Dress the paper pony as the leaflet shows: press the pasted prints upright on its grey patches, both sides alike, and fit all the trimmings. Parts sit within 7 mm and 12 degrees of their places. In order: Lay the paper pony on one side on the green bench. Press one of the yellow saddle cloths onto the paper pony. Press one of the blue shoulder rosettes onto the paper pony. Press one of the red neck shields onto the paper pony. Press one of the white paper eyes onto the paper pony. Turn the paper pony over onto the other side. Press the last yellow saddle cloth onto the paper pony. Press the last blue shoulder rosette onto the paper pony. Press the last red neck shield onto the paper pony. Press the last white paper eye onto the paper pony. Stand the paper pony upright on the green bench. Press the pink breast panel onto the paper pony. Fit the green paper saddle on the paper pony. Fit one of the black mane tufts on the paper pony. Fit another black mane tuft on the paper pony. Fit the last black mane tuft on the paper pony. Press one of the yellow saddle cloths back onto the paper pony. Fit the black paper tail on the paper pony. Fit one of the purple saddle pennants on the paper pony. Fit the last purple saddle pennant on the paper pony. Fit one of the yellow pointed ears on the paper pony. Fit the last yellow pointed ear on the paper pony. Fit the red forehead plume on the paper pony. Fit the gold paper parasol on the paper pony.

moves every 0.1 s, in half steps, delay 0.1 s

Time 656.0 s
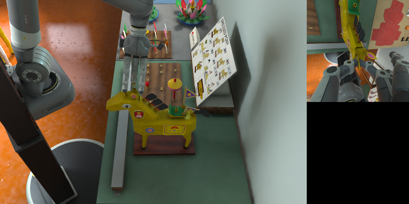C551 R472704452487591461503461408000t500490675i530598675m500509677r470599675e395596462

R504504498504502500500
R502508496
R500514496
R500516496
R500516496
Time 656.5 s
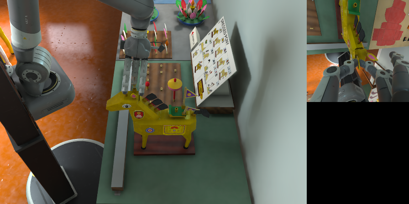C551 R473706452487592463502463407000t500490675i530598675m500509677r470599675e396596462

R500516496
R500516496
hold
hold
hold
